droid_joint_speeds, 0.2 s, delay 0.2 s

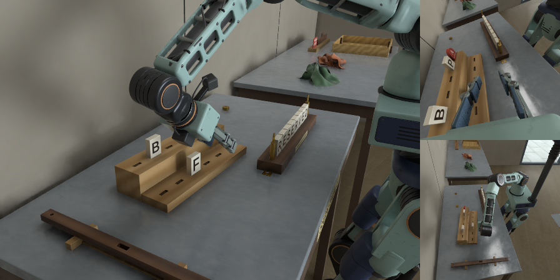R joints -28 68 37 71 -53 104 -9, 412 248 933, -7 -77 -64, -100 10 -1, 50. Torso joints 411. Base. Camera 84 958 1292, 40 -82 -41, -89 -45 1

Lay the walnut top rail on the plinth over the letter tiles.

[-0.40, -0.01, -0.02, 0.03, -0.56, -0.23, -0.61, 0.64, -0.001, 0.000, 0.000, 0.00]
